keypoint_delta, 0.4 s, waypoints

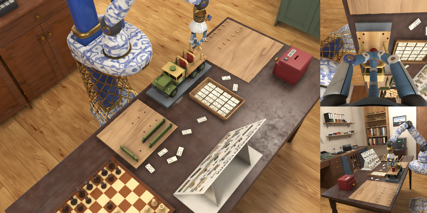R 115 1212 1311, -7 100 -7, 29 -4 -96, 4, tips 0 -9 145, 6 1 145, -12 7 147. Base. Camera 1398, -5 80 60, 100 6 0

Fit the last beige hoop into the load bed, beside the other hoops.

R502503503499500491496500499t500508496i487498493m517489489 B500500500
